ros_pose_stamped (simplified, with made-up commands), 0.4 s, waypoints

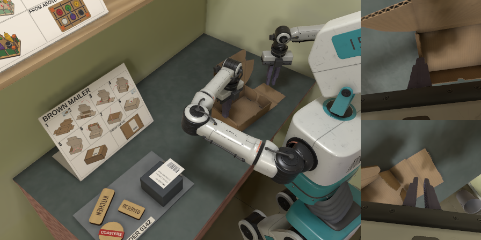R 495 -212 87, 0 0 -100, -56 -83 0, 16. L 459 100 84, 1 0 -100, 11 -99 0, 0. Base. Camera -247 830 1130, 56 -39 -74, -58 -82 0
right_pose: {position: {x: 0.4952, y: -0.2120, z: 0.0873}, orientation: {x: -0.957, y: 0.291, z: 0.000, w: 0.003}}
right_gripper: {position: 0.0161}
left_pose: {position: {x: 0.4589, y: 0.0999, z: 0.0840}, orientation: {x: 0.998, y: 0.057, z: 0.003, w: 0.002}}
left_gripper: {position: 0.0000}
base: {forward: 0.0000, left: 0.0000, turn_left: 0.000}

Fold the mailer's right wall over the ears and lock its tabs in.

right_pose: {position: {x: 0.5035, y: -0.2718, z: 0.0465}, orientation: {x: -1.000, y: 0.013, z: 0.002, w: 0.001}}
right_gripper: {position: 0.0002}
left_pose: {position: {x: 0.4595, y: 0.1006, z: 0.0670}, orientation: {x: 0.998, y: 0.057, z: 0.001, w: -0.002}}
base: {forward: -0.0001, left: 0.0000, turn_left: 0.000}
